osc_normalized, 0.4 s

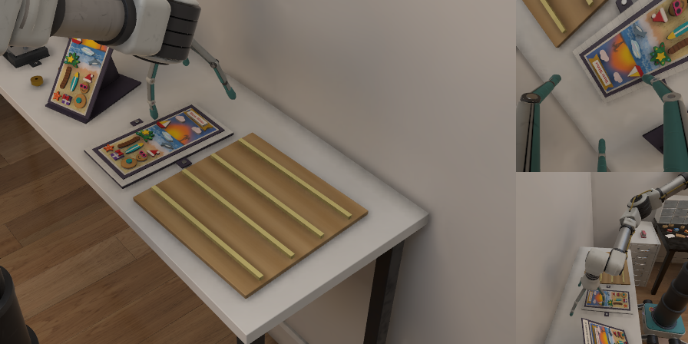R 570 218 57, 23 1 -97, -54 84 -11, 175, tips 0 -96 200, 83 47 200, -83 48 200. Base. Camera -70 -912 925, 45 62 -65, 81 -59 0

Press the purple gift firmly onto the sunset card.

[-0.312, -0.209, 0.244, -0.009, 0.126, 0.005, -1.00, 0.000, 0.000, 0.000, -0.001, 0.007, 0.001, 0.000, 0.000, 0.000, 0.000, 0.000, 0.000]
